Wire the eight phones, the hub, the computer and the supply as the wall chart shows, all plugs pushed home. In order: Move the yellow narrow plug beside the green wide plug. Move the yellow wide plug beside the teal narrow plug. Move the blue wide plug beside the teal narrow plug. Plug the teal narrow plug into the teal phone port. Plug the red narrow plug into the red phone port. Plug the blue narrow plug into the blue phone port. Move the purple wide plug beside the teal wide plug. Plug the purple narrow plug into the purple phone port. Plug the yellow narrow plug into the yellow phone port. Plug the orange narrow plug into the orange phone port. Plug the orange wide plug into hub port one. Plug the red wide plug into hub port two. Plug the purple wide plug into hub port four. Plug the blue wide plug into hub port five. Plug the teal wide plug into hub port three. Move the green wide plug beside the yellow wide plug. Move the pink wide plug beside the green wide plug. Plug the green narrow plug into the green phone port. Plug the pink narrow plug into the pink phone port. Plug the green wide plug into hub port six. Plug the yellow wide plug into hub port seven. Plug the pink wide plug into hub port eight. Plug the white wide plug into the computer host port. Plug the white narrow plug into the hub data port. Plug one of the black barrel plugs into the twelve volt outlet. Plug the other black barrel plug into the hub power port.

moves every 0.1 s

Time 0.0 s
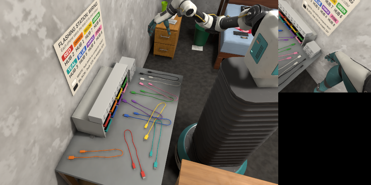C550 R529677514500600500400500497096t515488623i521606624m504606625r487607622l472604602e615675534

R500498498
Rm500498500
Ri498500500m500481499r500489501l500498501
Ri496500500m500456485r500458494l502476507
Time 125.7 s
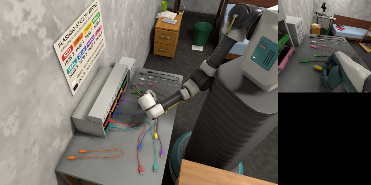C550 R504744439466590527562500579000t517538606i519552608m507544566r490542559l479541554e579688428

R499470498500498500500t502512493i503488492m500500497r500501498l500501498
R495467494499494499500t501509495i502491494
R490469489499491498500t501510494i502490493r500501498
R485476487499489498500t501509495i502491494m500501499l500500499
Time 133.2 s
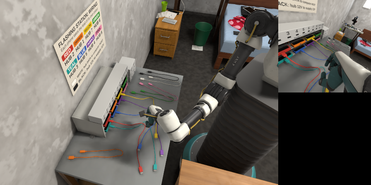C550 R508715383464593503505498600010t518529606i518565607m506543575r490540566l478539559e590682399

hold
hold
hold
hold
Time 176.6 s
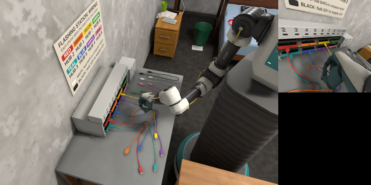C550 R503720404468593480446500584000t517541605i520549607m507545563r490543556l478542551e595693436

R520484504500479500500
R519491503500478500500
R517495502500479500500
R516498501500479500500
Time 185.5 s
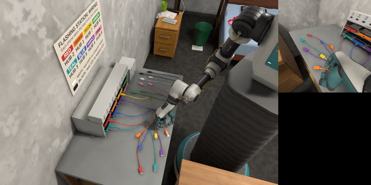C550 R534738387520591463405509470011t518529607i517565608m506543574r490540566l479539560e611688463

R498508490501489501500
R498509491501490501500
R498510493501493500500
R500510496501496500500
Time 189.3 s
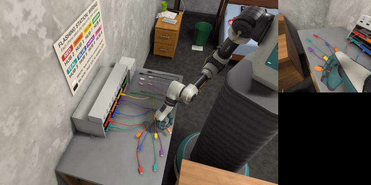C550 R534737384524592468410509458000t516537606i519550608m507544563r490541557l478541551e607689461

Rm500501499r500501499l500501500
hold
R499499499500501500500
R495497500499505500500
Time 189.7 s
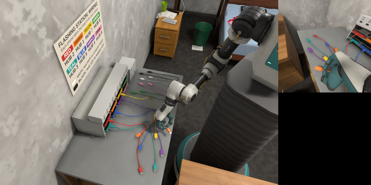C550 R533737384524592468409509459000t516537606i519550608m507545562r490542556l478542551e606689461

R489494502497511501500
R484491503497516501500
R481489504496519501500
R479488503496521502500t503512494i502490493r500501500
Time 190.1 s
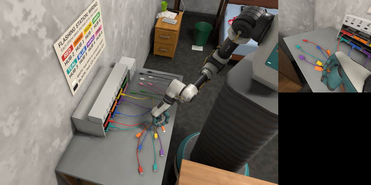C550 R526733386513590458402506482000t516537606i519550608m507545562r490542556l478542551e606689461

R479489504497521503500t503511495i502491494
R479489504497521503500t503513493i502489492
R479490504497521503500t503515492i503487491
R480490503497522503500t503516490i503486489
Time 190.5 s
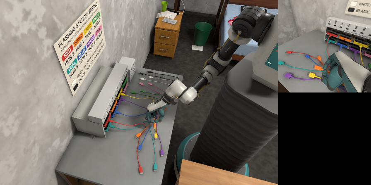C550 R516729388496588452401502512000t516538606i519550608m507545562r490543556l478542551e606690458

R481490503498522503500t504518489i504484488
R483491503499522502500t504519488i504483487
R484492503499522501500t504520487i504482486
R486494503500522501500t504518488i504484487r500500499
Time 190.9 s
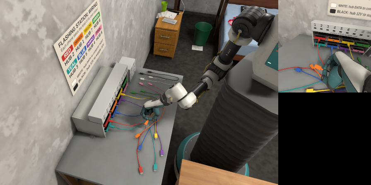C550 R509726389480586454408500539000t517539606i519549607m507545562r490543556l478542551e606692450

R488494502501521500500t504520486i504482485
R488494502500521500500
R487494502500522500500t504519488i504484487
R488494502501522500500t503514492i503487491l500500499
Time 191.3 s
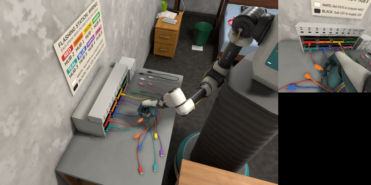C550 R503724391467586462425500566000t517539606i520549607m507545562r490543556l478542551e603694439

R488493502501522500500
R488494502500522500500t502512493i502489492
R487494502500522500500t503515491i503487490
R488494503500521500500t502511494i502491493
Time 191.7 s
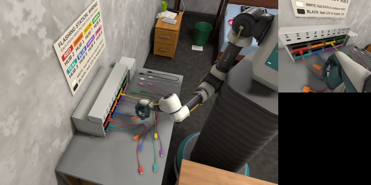C550 R496721393455586476453500588000t516538607i520549608m507545562r490543555l478542550e596693428

R488494503500521500500
R489495504499521499500
R489497505498520499500t502512493i502490492
R490500507497519499500t502511494i502490493
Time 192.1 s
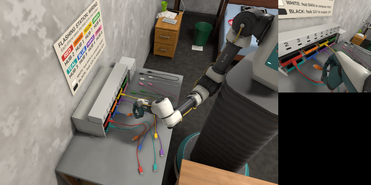C550 R491720396451586488481503598000t516538607i520550608m507545562r490543555l478542550e587690420

R492501508496518499500l501500501
R493502508495517499500
R493503509494517499500
R492502509494517500500
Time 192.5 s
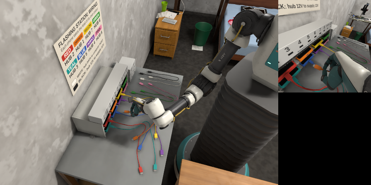C550 R487722400450586494507511599000t516538607i520550608m507545562r490543556l478542551e579687418

R492502509495517500500
R492502509495517501500
R490502509495516501500
R488501508496511501500
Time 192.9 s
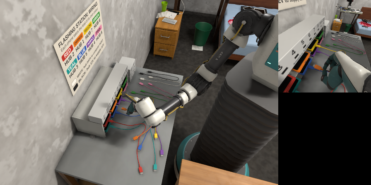C550 R483724404448585500529518594000t516538607i520550608m507545562r490543556l478542551e572683416

R487500507498507500500
R493499504499503500500
R498498501
hold
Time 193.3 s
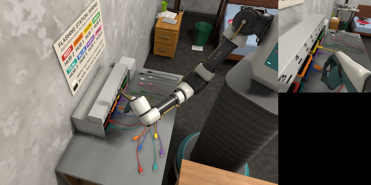C550 R479724405448585501533520592000t516538607i520550608m507545562r490543556l478542551e568681416

hold
hold
hold
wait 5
R502497500
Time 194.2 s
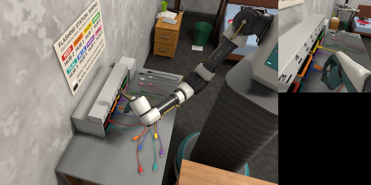C550 R480724405448585501533520592000t516538607i520550608m507545562r490543556l478542551e568681416

hold
R502497501
hold
hold
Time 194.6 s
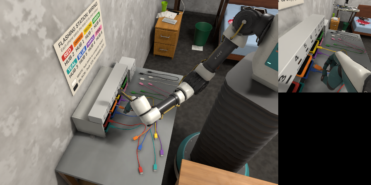C550 R480724405448585501533520592000t516538607i520550608m507545562r490543556l478542551e568681416

R500498500501499499500
R499498501502497498500
R498498501503496498500
R498498501503496497500
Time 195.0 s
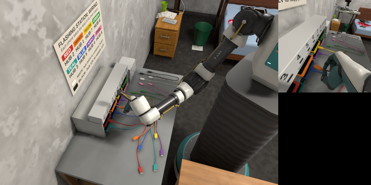C550 R479724406450586501530517594000t516538607i520550608m507545562r490543556l478542551e567681416

R498498501503496497500
R498497501504496498500
R498497501504496498500
R498498501503496497500
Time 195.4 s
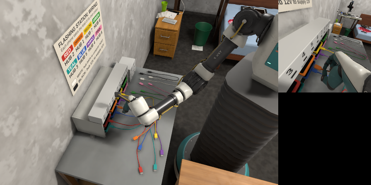C550 R478724406453588503526511596000t516538607i520550608m507545562r490543556l478542551e566680415

R497498502502496498500
R496498502502497499500
R496498502
R495497502
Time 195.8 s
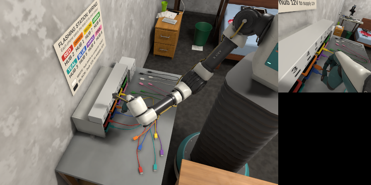C550 R476724407455589503521507597000t516538607i520550608m507545562r490543556l478542551e564679415

R495497501
R495497502t503512493
R493497503t503514492i503488491
R491498503t503516491i503486490
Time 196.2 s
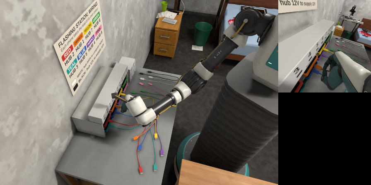C550 R475723407455589503521507597000t516538606i519550608m507545562r490543556l478542551e563678414

R491498503t504517489i504484488
Rt505518489i504483487
Rt506519488i505481485
hold
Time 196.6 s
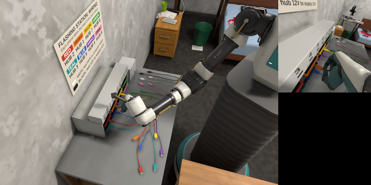C550 R475723407455589503521507597000t514540605i520549607m507545562r490543556l478542551e563678414

Ri504482486
hold
Rt506517490i504484487
Rt505514493i503486490
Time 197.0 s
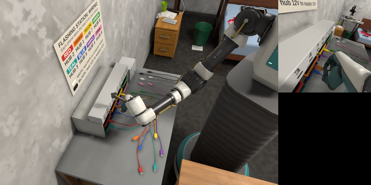C550 R475724408455589503521507597000t513541604i520548607m507545562r490543556l478542551e563678414

Rt506512494i503488491
Rt505510495i502489493
Rt505509496i502490494
R494497501i502491494
R495497501t505508497
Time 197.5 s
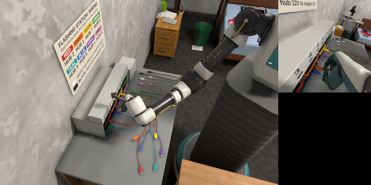C550 R475724408455589503521507597000t513541605i520549607m507545562r490543556l478542551e563678414

R497498500i502492494
R498498500t505507497i502492495
R499498500
R501498499
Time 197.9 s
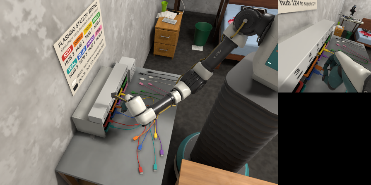C550 R475724408455589503521507597000t513541605i520549607m507545562r490543556l478542551e563678415

R504498498
R508498498
R511498497t504506498i501494496
R513498496t504504499i501496497
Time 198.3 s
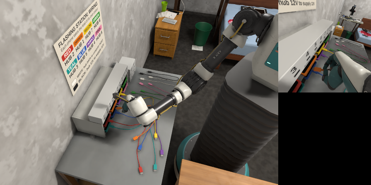C550 R477723407455589503521507597000t514540605i520548607m507545562r490543556l478542551e565680415

Rt504503499m500500501r500500501
Rm500499502l500499501
R501498500i500496497r500499502
hold
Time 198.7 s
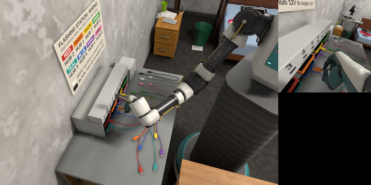C550 R479724406455589503521507597000t514540605i520549607m507544564r490543557l478541552e567680415

Rm500500501l501500501
hold
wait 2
Rt504506498i501494496
Rt504509496i502491494
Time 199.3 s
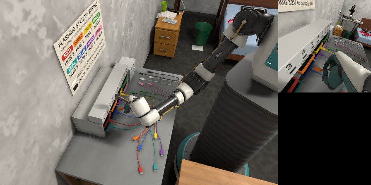C550 R479724406455589503521507597000t514540605i520549607m507544565r490542558l479541553e567680415

Rm500500499r500501499l500500499
hold
Ri502491493m500501498r499501498l500501499
hold
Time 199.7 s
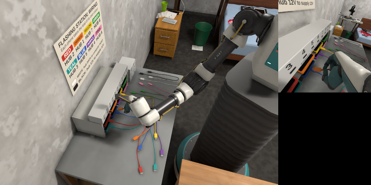C550 R479724406455589503521507597000t514540605i520549608m507544564r490543557l478541552e567680415

hold
R501498500501502500500
R500497500503504500500
R500497500504505500500
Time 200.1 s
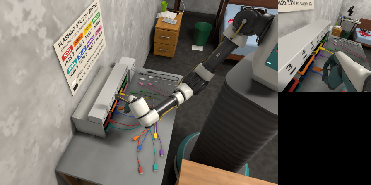C550 R479723406455589505523506597000t514540605i520549608m507545563r489543556l478542551e566679414

R500498501504506500500
R500499500504507500500
R500498500505507500500
R500498500505506500500
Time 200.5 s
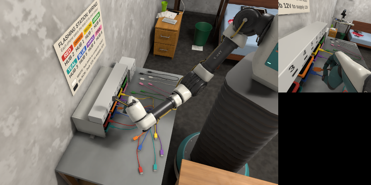C550 R478723407457589516533499594000t514540605i520549608m507545563r489543556l478542551e563676409

R500498500504506500500
R500498500504506500500
R500497501504506500500
R500497501504505500500
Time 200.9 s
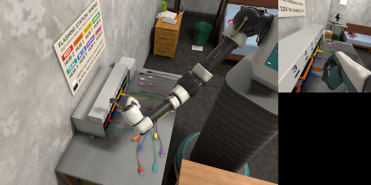C550 R478723407458588524540494591000t514540605i520549608m507545563r489543556l478542551e559671404

R500498500503504499500
R501498500
hold
hold
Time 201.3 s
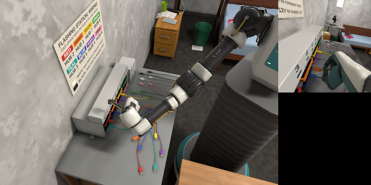C550 R478723407460587529544490589000t514540605i520549608m507545563r489543556l478542551e556667401

hold
hold
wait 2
R501498500501499502500
R500498501501499503500
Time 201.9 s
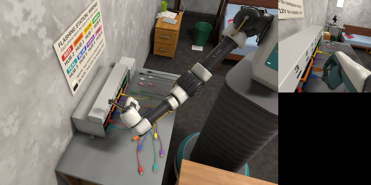C550 R477723408459586529544491589000t514540605i520549608m507545563r489543556l478542551e557668402

R498499501501499503500
R496498502
R496498502
R496497501
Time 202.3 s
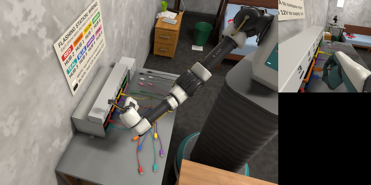C550 R476724408457585530543491590000t514541605i520549608m507545563r489543556l478542551e556667401

R496497501t504510495i502490493
R495497503t505512494i503488491
R493497504t505513493i503487490
R492498504t506515491i503485488
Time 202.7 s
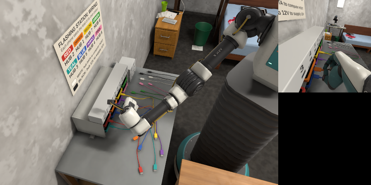C550 R475723408457586530543491590000t513541605i520549607m507545563r489543556l478542551e555665400

Rt507517490i504484487
Rt507518488i504483485
hold
Rt508517489i504483486
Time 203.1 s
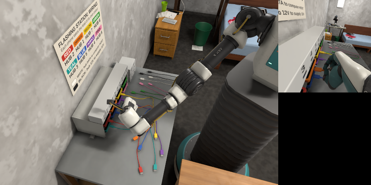C550 R474723408457585530543491590000t512543604i520548607m507545563r489543556l478542551e554664400

hold
hold
hold
hold
R494497503
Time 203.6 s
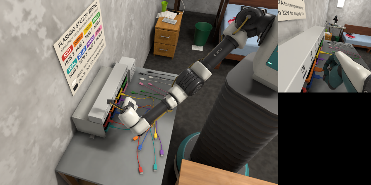C550 R474723408457585530543491590000t512543604i520548607m507545563r489543556l478542551e554664400

R493497503
R493496503
hold
Rt508517489
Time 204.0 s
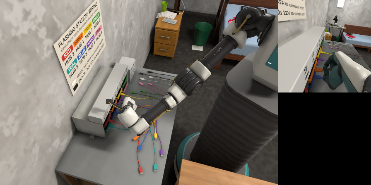C550 R473723409457585530543491590000t512543604i520547607m507545563r489543556l478542551e553663400

hold
hold
R498497502t508515491i503486488m500499501
R499497501t506504498i501498495m500499505r500500503l500499501
R500497501t504492501i499512500m500499508r501496506l501499504
